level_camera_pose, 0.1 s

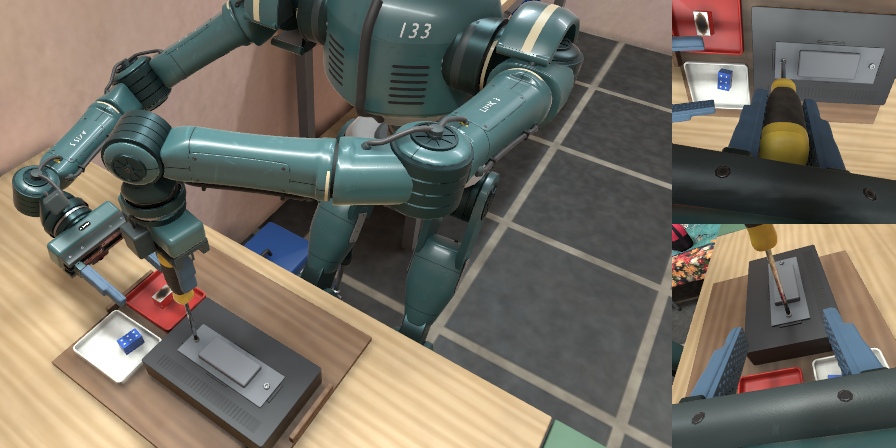R -289 638 501, 77 37 -52, -56 1 -83, 66. L -204 563 452, -1 100 0, 72 0 -70, 29. Base. Camera 773, 0 72 69, 100 0 0
R428659375577537448444501417066 L449641363499600500572500430029 B500500500

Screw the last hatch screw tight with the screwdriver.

L449641363499600499533500406000
